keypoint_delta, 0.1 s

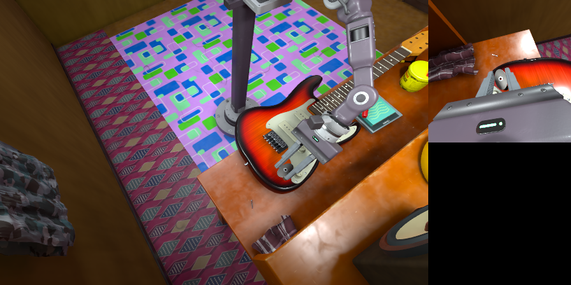R 164 601 217, -52 78 -35, -56 0 83, 30. Camera 695, -5 89 46, 100 6 0

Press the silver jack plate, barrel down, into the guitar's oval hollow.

R501500500483501525516501476
